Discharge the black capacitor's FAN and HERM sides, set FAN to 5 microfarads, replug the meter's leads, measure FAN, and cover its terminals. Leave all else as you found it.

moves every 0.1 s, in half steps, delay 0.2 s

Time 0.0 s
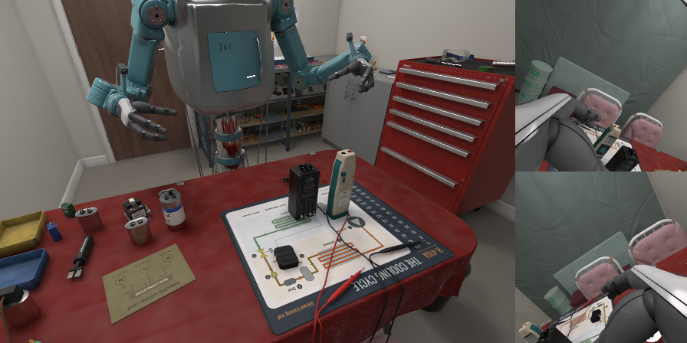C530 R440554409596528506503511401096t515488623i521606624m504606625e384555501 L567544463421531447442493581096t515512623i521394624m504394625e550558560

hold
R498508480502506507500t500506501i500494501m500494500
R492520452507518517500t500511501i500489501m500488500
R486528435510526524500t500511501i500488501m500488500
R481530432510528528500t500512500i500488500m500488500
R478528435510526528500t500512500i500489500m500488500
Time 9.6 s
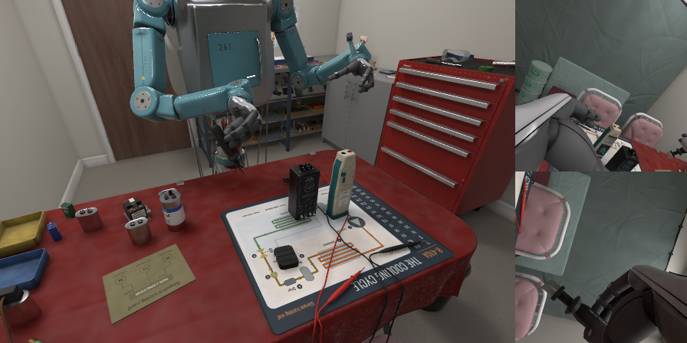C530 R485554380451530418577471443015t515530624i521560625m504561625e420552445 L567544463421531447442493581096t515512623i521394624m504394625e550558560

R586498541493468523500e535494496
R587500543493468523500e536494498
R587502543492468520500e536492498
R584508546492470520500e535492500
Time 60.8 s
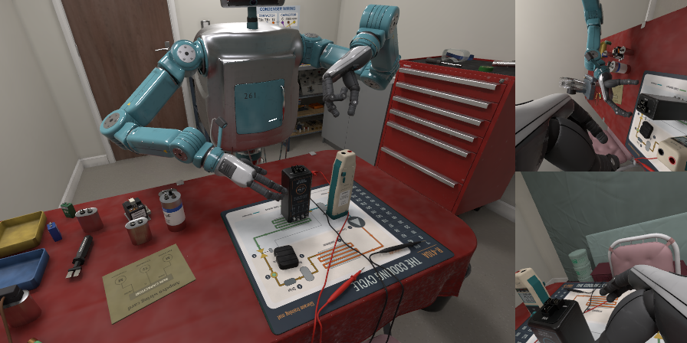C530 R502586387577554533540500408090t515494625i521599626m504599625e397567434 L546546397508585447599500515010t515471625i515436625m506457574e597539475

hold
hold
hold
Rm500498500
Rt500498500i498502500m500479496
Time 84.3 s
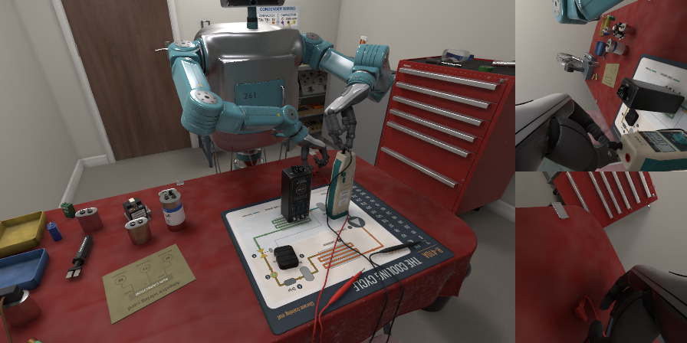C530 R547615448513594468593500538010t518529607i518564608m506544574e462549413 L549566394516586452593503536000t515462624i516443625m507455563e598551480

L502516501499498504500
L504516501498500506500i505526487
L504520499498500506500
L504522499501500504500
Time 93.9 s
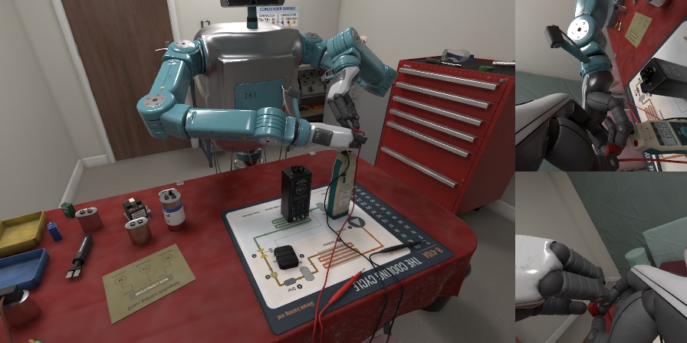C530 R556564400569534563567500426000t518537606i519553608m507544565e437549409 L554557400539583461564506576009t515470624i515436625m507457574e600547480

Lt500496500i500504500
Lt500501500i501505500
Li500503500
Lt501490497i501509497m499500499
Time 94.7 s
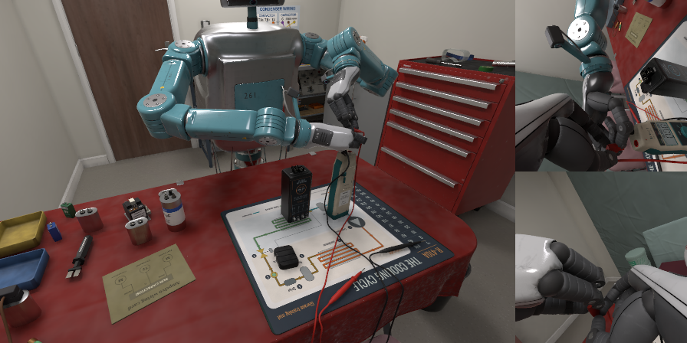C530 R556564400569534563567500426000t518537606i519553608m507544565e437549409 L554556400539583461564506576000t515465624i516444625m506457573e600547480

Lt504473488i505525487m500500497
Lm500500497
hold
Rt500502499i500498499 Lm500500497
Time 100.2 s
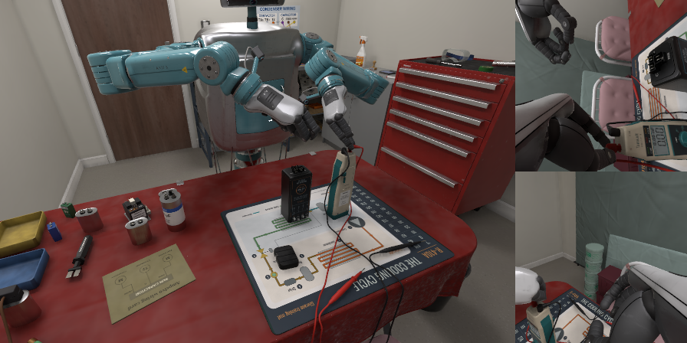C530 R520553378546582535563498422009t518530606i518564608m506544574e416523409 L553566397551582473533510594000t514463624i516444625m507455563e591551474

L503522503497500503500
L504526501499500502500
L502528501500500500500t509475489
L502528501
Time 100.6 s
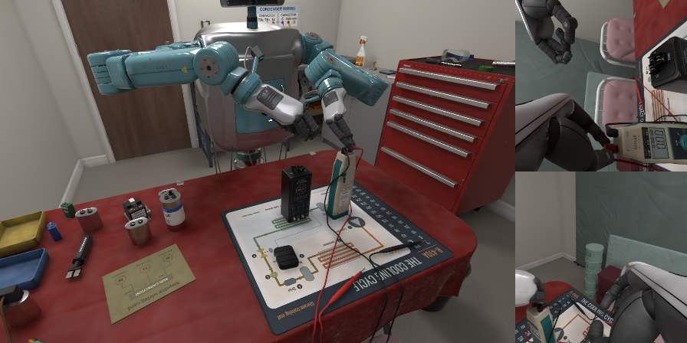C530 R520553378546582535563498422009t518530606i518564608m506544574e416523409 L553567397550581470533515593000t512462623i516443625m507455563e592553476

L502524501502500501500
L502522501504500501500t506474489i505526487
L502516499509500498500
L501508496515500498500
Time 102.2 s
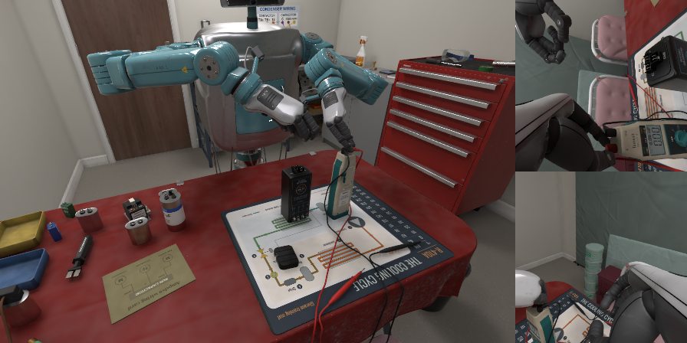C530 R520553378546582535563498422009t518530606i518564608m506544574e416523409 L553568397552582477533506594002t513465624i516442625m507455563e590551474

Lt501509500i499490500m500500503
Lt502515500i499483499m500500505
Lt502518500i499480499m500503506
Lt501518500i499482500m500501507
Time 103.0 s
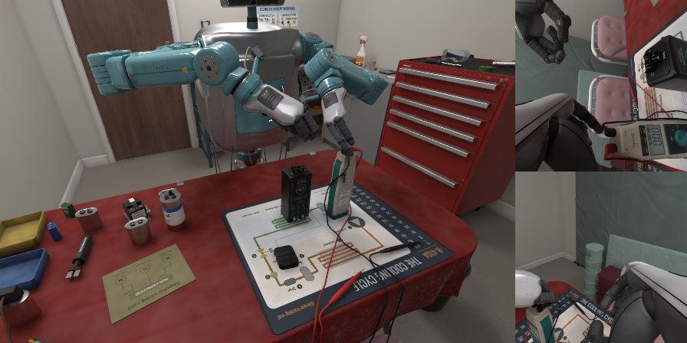C530 R520553378546582535563498422009t518530606i518564608m506544574e416523409 L553568397552582477533506594038t514490624i515416625m507456573e590551474

hold
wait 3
L500488500i500499501
L500468500
L506458500499498502500e504472493
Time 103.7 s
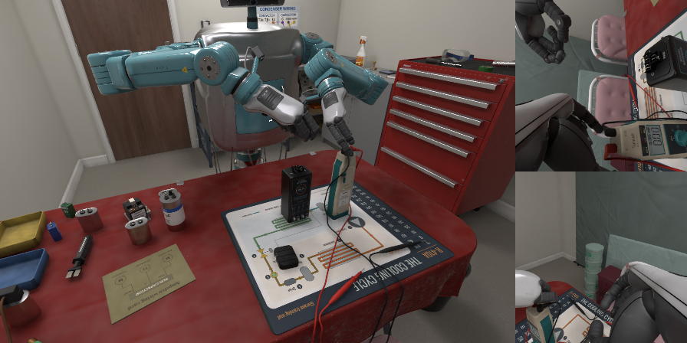C530 R520553378546582535563498422009t518530606i518564608m506544574e416523409 L553567397552582477533506594040t515491624i515415625m507456574e590551473

L518458501502496507500
L544462501504490516500i500501499
L573472501507486525500
L591478503508482530500
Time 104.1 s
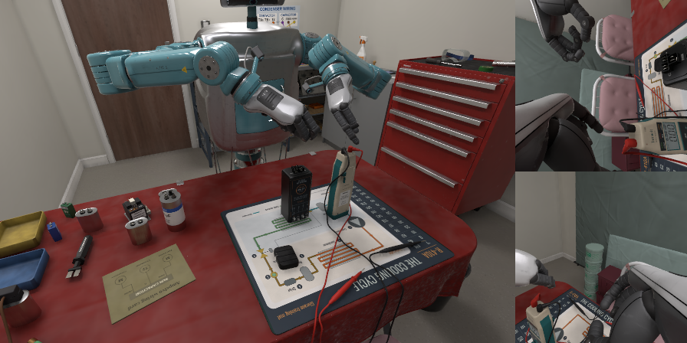C530 R520553378546582535563498422009t518530606i518564608m506544574e416523409 L557558397548585479529507595040t515491624i515415626m507456574e592546473

L595480504509480532500
L573486501507484525500
L535492500
hold
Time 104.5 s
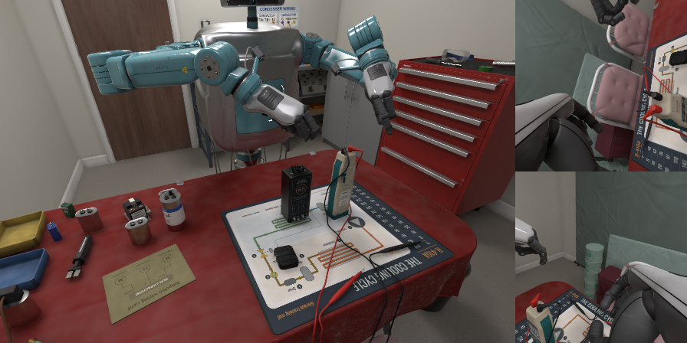C530 R520553378546582535563498422009t518530606i518564608m506544574e416523409 L575554397530595490515505599040t515491624i515416625m507456574e599544479

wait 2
Lt500501500i500499500m500500501
Lt500505501i502493501m499499512
Lt500513501i504489502m498489533
Lt501517500i505483500m498461547
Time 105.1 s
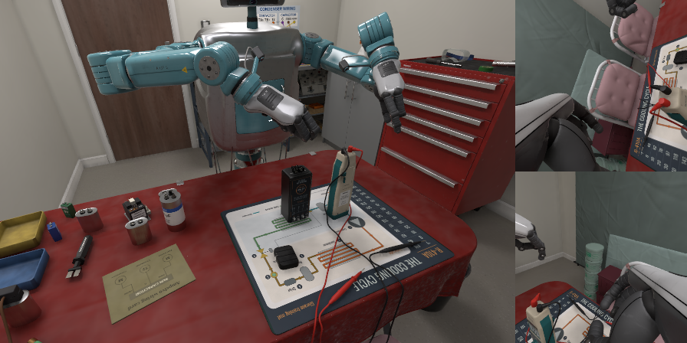C530 R520553378546582535563498422009t518530606i518564608m506544574e416523409 L576554397530595491514505599040t515491624i515416625m507456574e600544479

Lt501516498i504488499m498441538
Li503491498m499448518
Lm500475502
Li501497499m500490499
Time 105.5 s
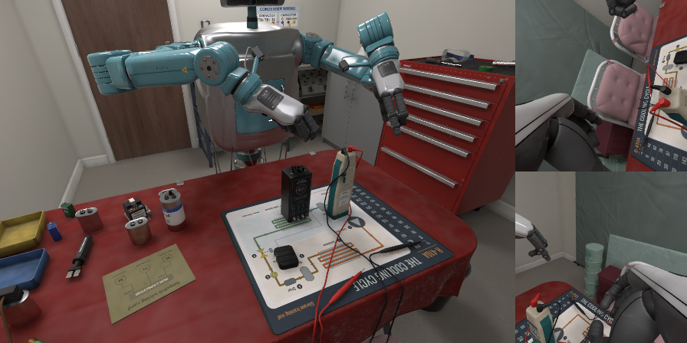C530 R520553378546582535563498422009t518530606i518564608m506544574e416523409 L576554397530595491514505599090t515510624i520398625m504412626e600544479

hold
Rt500499501i500501502m500500501
Rt501493509i499509511m500501511
Rt501480517i499524517m499509532
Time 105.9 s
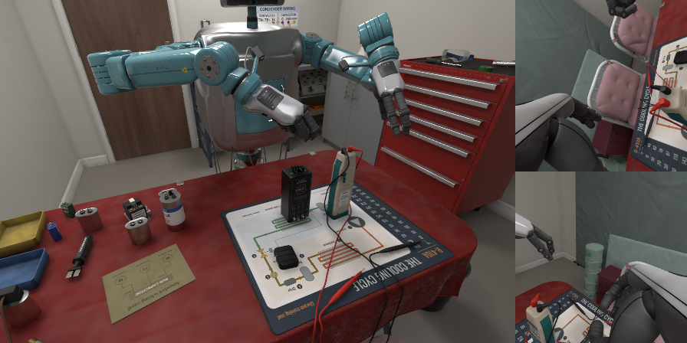C530 R520553378546582535563498422009t518530606i518564608m506544574e416523409 L576554397530595490514505599096t515512623i521395624m504395625e600544479

Rt501467516i501532514m498538547
Rt498467508i504527505m498559538
Rt498478501i504517499m499553519
Rt497490499
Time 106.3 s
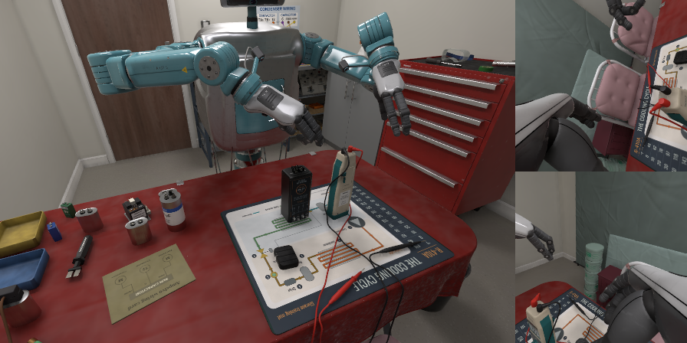C530 R520553378546582535563498422059t519505624i517594626m505563616e416523409 L576554397530595491514505599096t515512623i521395624m504394625e600544479

Rt498495499i501505499m500511499
Ri501502500
hold
hold
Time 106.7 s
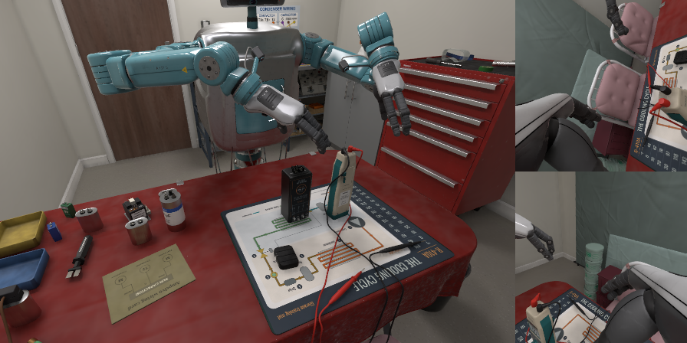C530 R520553378546582535563498422096t515488623i521606624m504606625e416523409 L576554397530595491514505599096t515512623i521395624m504394625e600544479

R500498500e501502498 Le503500497
Re501506496 L500498500e504504493
Re499512496 Le505508491
Re500514494 Le503512489
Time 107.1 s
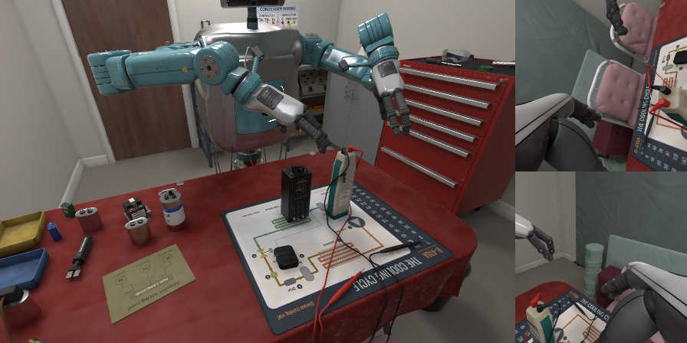C530 R520553378546582535563498422096t515488623i521605624m504606625e416524409 L576554398530595491514505599096t515512623i521395624m504394625e600545478

R499498502e500516494 Le504514487
Re500518492 L500498500e505516483
R500498500e501522490 Le506516481
Re503524490 Le504518478
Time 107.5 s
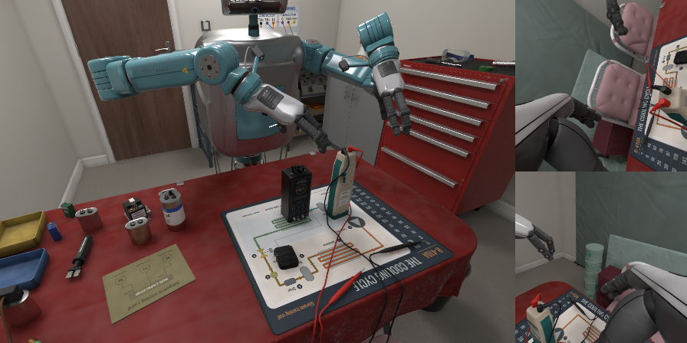C530 R520553378546582535563498422096t515488623i521605624m504606625e416526408 L576554397530595490514505599096t515512623i521395624m504394625e601547476

Re503526489 Le504520478
Re503526489 Le503520476
Re503526489 Le503520476
Re504526487 Le503518476
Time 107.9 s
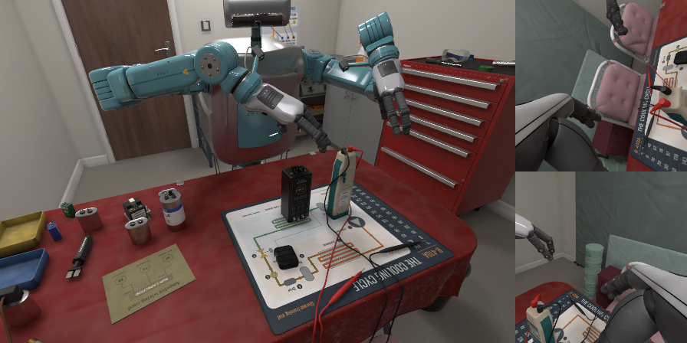C530 R520553378546582535563498422096t515488623i521605624m504606625e416533405 L576554397530595490515505599096t515512623i521395624m504394625e602552471

Re506528487 Le503518476
Re506528487 Le503518476
Re506526487 L500500500e503516478
R500500500e505524489 Le502514480
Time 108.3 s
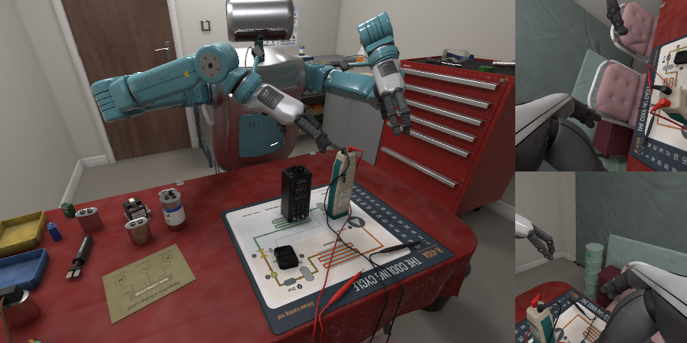C530 R520553378546582535563498422096t515488623i521605624m504606625e417539402 L576554397530595490515506599096t515512623i521395624m504394625e603556465

R500502500e507520490 L500500500e501512484
Re507518492 Le500512485
Re505514491 L500502500e500510487
R500502500e504512493 Le501508490
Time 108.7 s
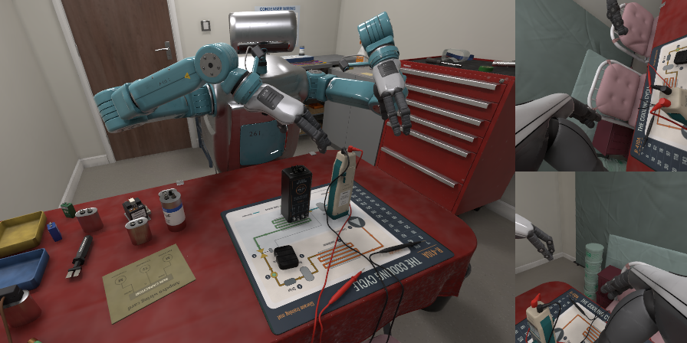C530 R520553378546582535563498422096t515488623i521605624m504606625e418542400 L576554397530595490514506599096t515512623i521395624m504394625e603558462

Re504510495
L500502500
hold
hold
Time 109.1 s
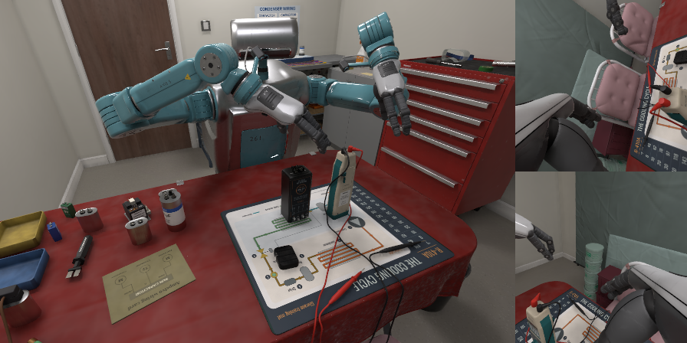C530 R520553378546582535563498422096t515488623i521605624m504606625e419545399 L576554397530595490514505599096t515512623i521395624m504394625e603560460

hold
hold
hold
R517522463495500509500t500505501i500494501m500494500 L519520466502492509500t500495501i500506501m500506500e508494507
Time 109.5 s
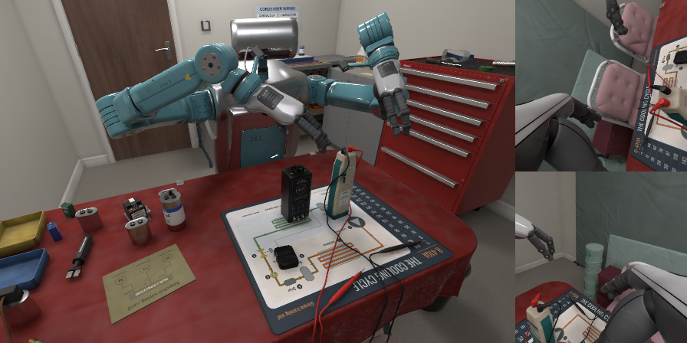C530 R520553378546582535563498422096t515488623i521605624m504606625e419545399 L576554397530595490514505599096t515512623i521395624m504394625e603560460

R532544428488500517500t500511501i500489501m500488500 L538540430504484516500t500489501i500511501m500511500e510486509
R541554414486502519500t500512501i500489500m500487500 L548554416504480520500t500487501i500511500m500512500e499494498
R538552415484502518500t500513500i500493499m500487500 L543552421504480520500t500487500i500507499m500512500
R537552419484502518500t500512500i500493499m500488500 L533556426504480520500t500488500i500508499m500512500
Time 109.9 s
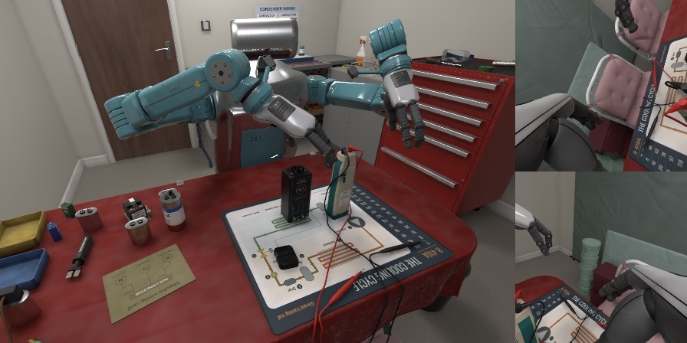C530 R525560366538588530563499422082t515497624i521594626m504596625e428545396 L582561386521598496504503600083t516503624i521406626m504404625e603558461

R536558421486502519500t500513500i500489500m500488500 L525564432502480520500t499487500i500512500m500512500
R532566430484502518500t500513500i500488500m500488500 L511572443500484515500t500486500i500512500m500512500
R527574439484502518500t500512500i500488500m500488500e559510499 L498578451500490508500t500488500i500512500m500512500
R520582448484502518500t500510500i500488500m500488500 L485584460500492506500t500490500i500512500m500512500
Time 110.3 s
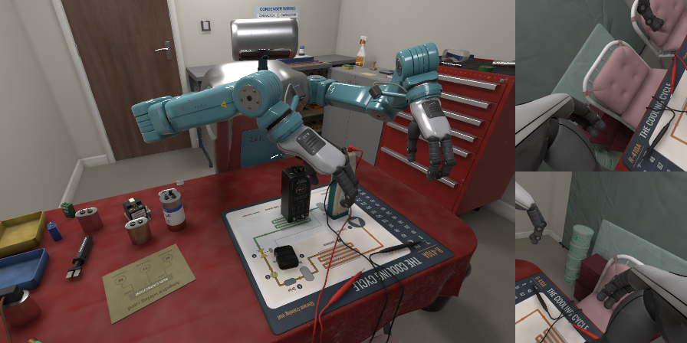C530 R531571351527594522562500422058t515510624i521584626m504583625e441547394 L587572373509600501492500600058t515490624i521416625m504417625e599560457

R516588455484502518500t500509500i500488500m500488500 L476590468500494506500t500491500i500512500m500512500
R511598464483502520500t500509500i500493500m500495500 L469596472500494506500t500491500i500507500m500505500
R509600469483502520500t500503500i500494500m500495500 L468596474500494506500t500498500i500505500m500505500
R509602471484502518500t500503500m500498500 L468594476500494506500t500497500i500503500
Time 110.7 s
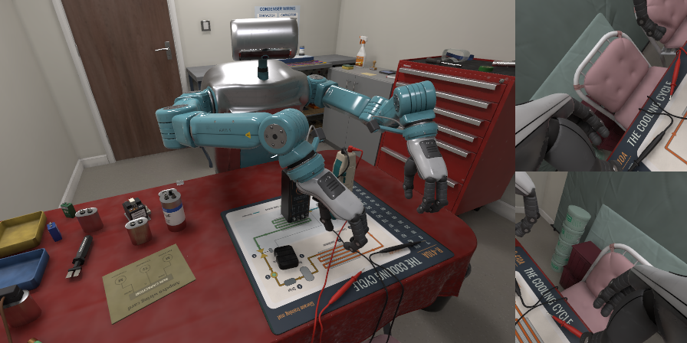C530 R535592339511599510561501421029t515524624i521569626m504568625e454553394 L582593365503600502485498599029t515476624i521431625m504432625e593571453

R508596473485502516500t500501500m500499500 L472588477500494506500t500498499i500503499
R505560483490502512500t500506499i500496499m500498500 L479556485501496504500t501488497i500508498m500504499
Rt500501500i500499500m501500500 Lt500499500i500501500m500501500
Rt500505499i500497499m500498500 L500500500t500493499i500504499m500503499
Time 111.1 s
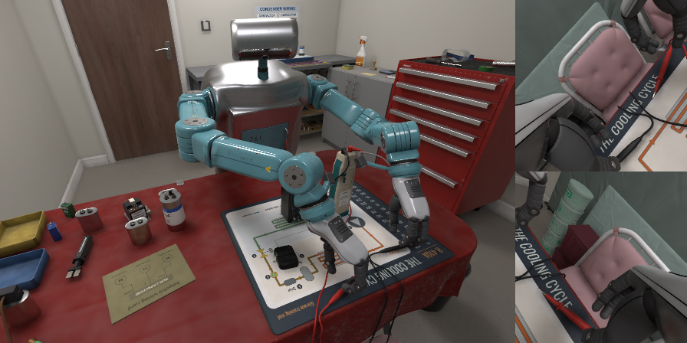C530 R536610334500600501560501420024t515526624i521566626m504566625e461559394 L576610360499600503482496598023t515473624i521435625m504434625e588578452

Rt500499500i500501500m500501500 Lt499504501i500496501m500498500
R502506501 L500504500500498500500t500503501i500497501
R505522497500496500500m500501500 L499520502500494500500
R506536495500492500500e510516503 L498536501500492500500
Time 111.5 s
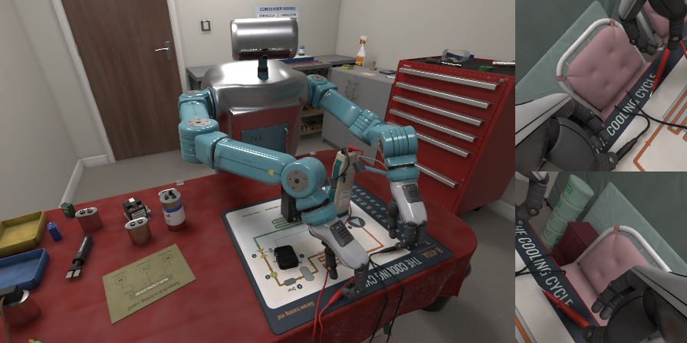C530 R536611333499600500560501420021t515529624i521564625m504566625e462561395 L576611360499600503481497598019t515470624i521436625m504435625e587579452

R504532495e506512502 L500534500500494500500e501512502
R501518498 L500518500
R500510500 L500508500
R500510500 L500510500
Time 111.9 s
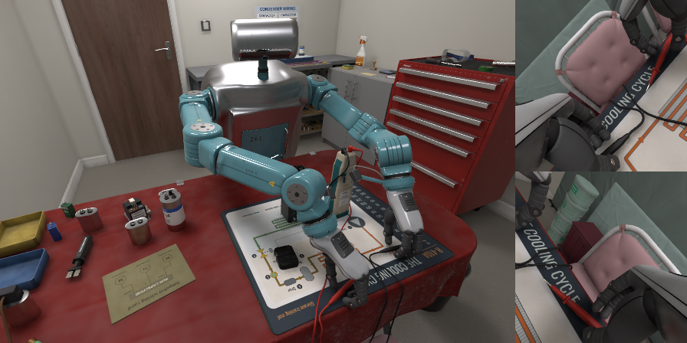C530 R537617333499600500563501422022t515528624i521565625m504566625e464563395 L576617360499600503477497597022t515472624i521434626m504434625e587581452

R500508500 L500508500
hold
Ri500501500
Ri500502501
Rt500502500i500499500m500497500 Lt500497500i500503500m500502500
Rt500504500i500497500m500495500 Lt500495500i500505500m500504500
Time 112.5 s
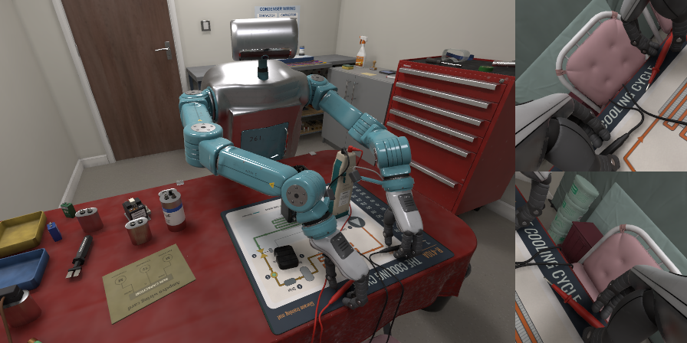C530 R537617333499600500563500422022t515528624i521564625m504566625e464564395 L576617360499600502477497597022t515472624i521435625m504434625e587582453

Ri500496500 Lt500495500m500504500
Rt500505500m500495500 Lt500495500i500506500m500504500
Rt500505500i500496500m500495500 Lt500496500i500506500m500504500
Rt500505500i500496500m500495500 Lt500496500i500506499m500504500
Rt500506500i500496500m500495500 Lt500496500i500508499m500505500
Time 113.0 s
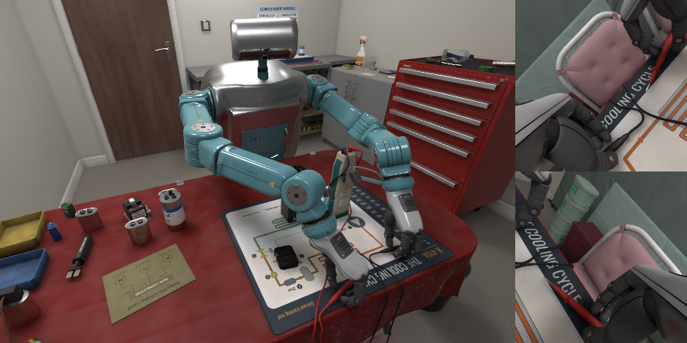C530 R537617333499600500563501422016t515529625i521561625m504560625e464564395 L575617360499600502477498597012t515466624i521439626m504439625e587582453

R501510498t500507499i500496500m500495500 Lt499500500i500507499m500505500
Rt500508499i500495500m500500499 Li500501499m500502500
Rt500509499i500495500m500501500 Lt500493498i500503498m500500499
Rt500504499i500495500m500502500 Lt501487496i499505498m500500499
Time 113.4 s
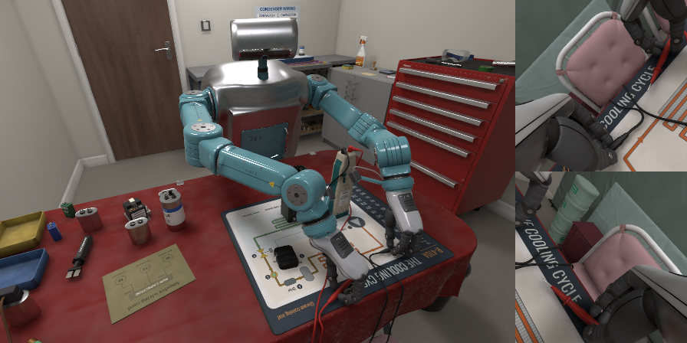C530 R537617333499600500563501422009t515531625i521556625m504554626e464564395 L575617360499600502477497597006t515465625i521444626m504444625e587582453

Rt501508498i500498499m500498500 Lt502484494i499508497m500502498
Rt501512496i499495497m500496499 Lt501486495m501504498
Rt502517495i499493496m500494498 Li500509497
R501508498t502516495
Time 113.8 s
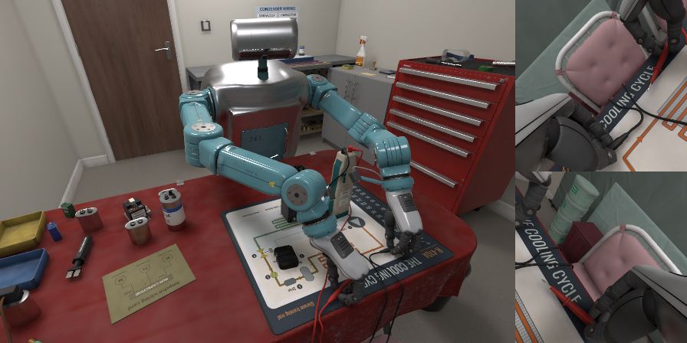C530 R537617333499600500563501422007t515533625i521554626m504555625e464564395 L575617360499600503477497597005t515463624i521444625m504443625e587582453

R499496498i500492497
R498480499496498499500t501512496i500494498m500497499
R496458501487490496500t501509498i500496499
R491444503475484494500t501508498i499495498
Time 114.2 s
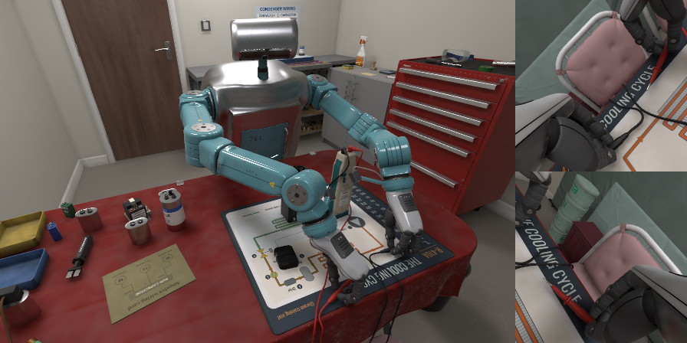C530 R537616333499600500563501422004t515534625i521554625m504554625e463563395 L576617360499600503477497597004t515463624i522444625m505443625e587582453

R488438505468480495500
R489438507468478495500e439468494 L500506500
R487440509470478495500 L500494500
R485442508470480495500 L498476499
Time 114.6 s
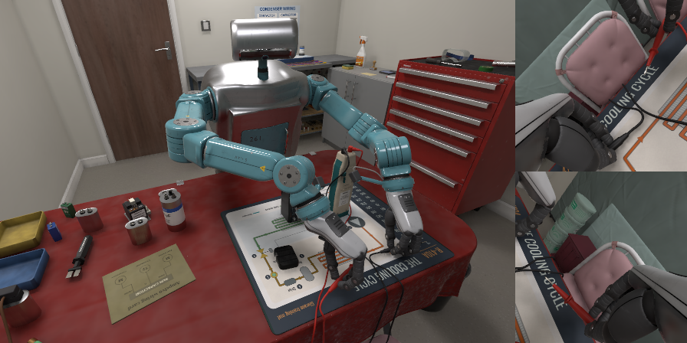C530 R535606333503599484570487430005t515534625i521554625m504554625e453559393 L575617360499600503477497597004t515463624i522444625m505443625e587582453

R484442512468480495500 L493438496495494509500
R481442515469478493500 L488406492490488518500t502487496
R478444518469478493500 L486392490489484522500
R478450518468478495500 L483392488489484522500
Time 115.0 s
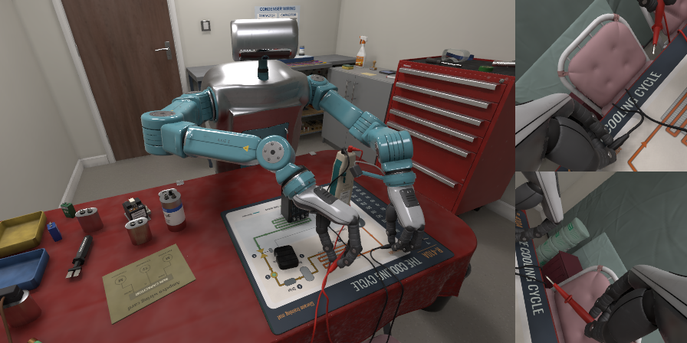C530 R532591335512591459580467450005t515534625i521554625m504554625e438553393 L574608360494600501474498597004t515463624i522444626m505443625e587577451

R477454522468478495500 L478394489487484521500
R476456524468480495500e444498512 L473400492487484521500e494454492
R474458525470480495500 L466410496487484523500
R472458529470478495500 L456420499486484525500
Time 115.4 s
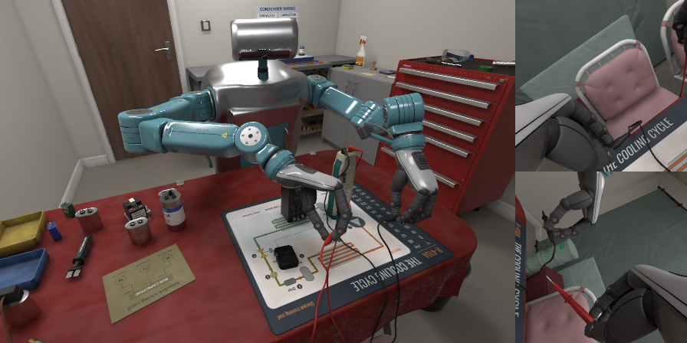C530 R528581338522580444584456470005t515534625i521554625m504554625e428553395 L570588357480598492464501593004t516463624i522444626m505443625e586570450

R470460529468478495500 L449430501486482527500
R468462530469478493500t500508497 L443436502485480529500
R469462532469480493500 L439444507484480531500
R471464533468480495500 L436450510485480529500
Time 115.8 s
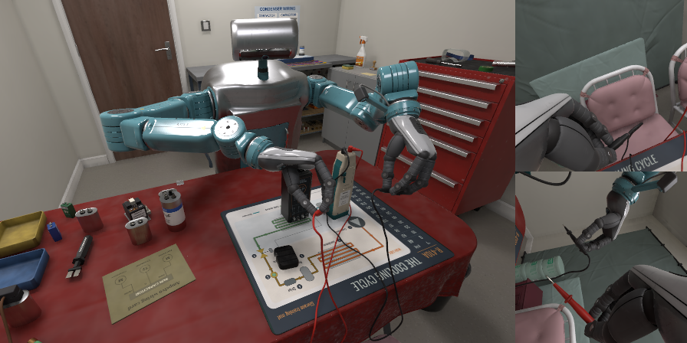C530 R523571344535564431585448495005t515534625i521554625m504554625e416554399 L561570356465591479452502588004t516463624i522444626m505443625e584565449

R473468536468478495500 L438458513485480529500
R472468537468478495500 L440462517483480528500
R471474539468478495500 L442470524484480531500
R475476541468478495500 L443476531484480531500e496522501
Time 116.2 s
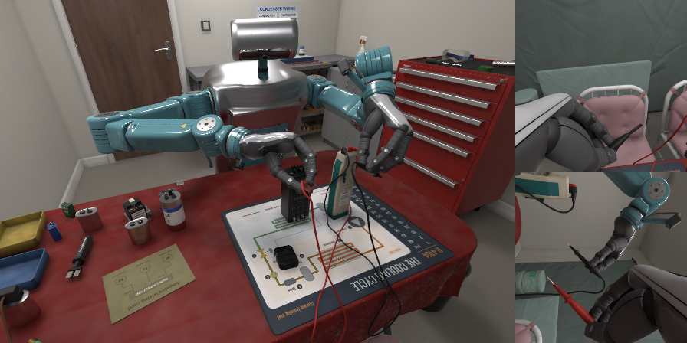C530 R517562351548544425582446521005t515534624i521554625m504554625e405557404 L547558358450578462439500579004t516463624i522444626m505443625e581567447

R476480545468480495500 L447486536485480529500e511516505
R477480549469480493500 L452492540485480529500t503488496e518512510
R476486551469478493500 L458500542485480529500e516516509
R478488552468478495500 L461506545486482527500e510518507
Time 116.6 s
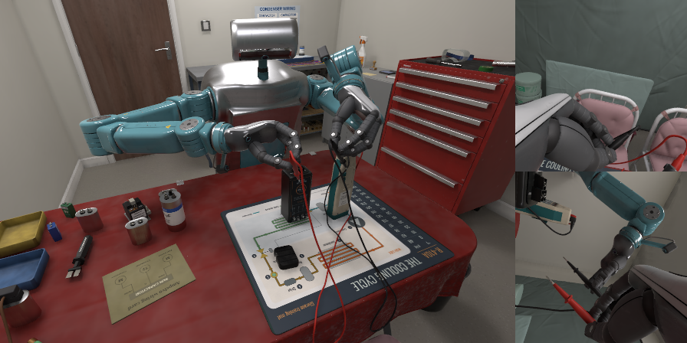C530 R511555362563521425574453549005t515534624i521554625m504554625e396563411 L533551365441558444427493568004t516463624i522444626m505443625e582572448

R482492551468478495500 L468512549489486522500e510520507
R486494552468478495500 L473516555492488519500e516512509
R487498550468480495500 L481522557493490515500e514518510
R489500549469480493500 L486524554494492513500e505526510
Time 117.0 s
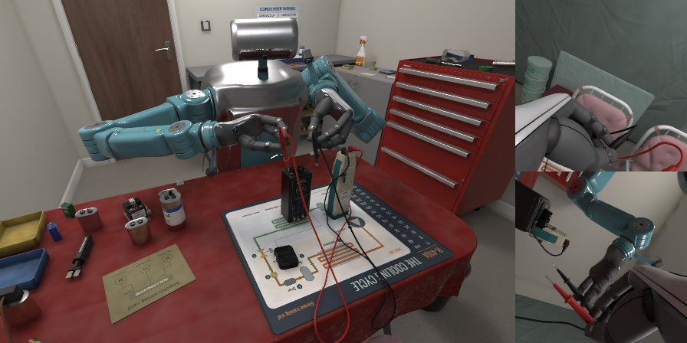C530 R508552373575502434562464570005t515534624i521554625m504554625e391568415 L526552375440541431421485560004t516463624i522444626m505443625e584576450

R495504551471480493500t499508498m501496498 L492518533
R500506554470480495500 L497508511499498502500
R508512557472480496500
R515520555474482496500
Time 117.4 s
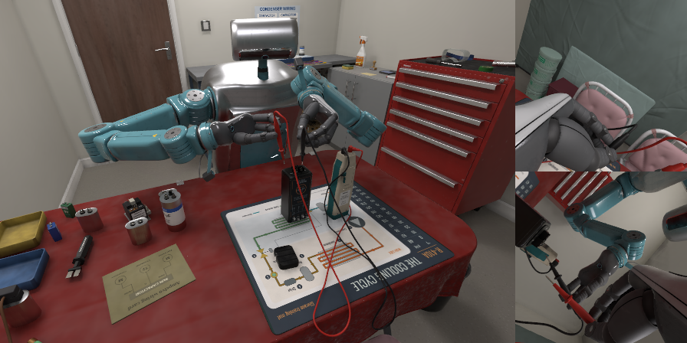C530 R506552385584485447549480585005t515534624i521554625m504554625e389570418 L523556384441534427420481556004t516463624i522444626m505443625e585580451

R522524553475482494500
R523524547476484495500 L501498498
R516516530484490497500
R505506510
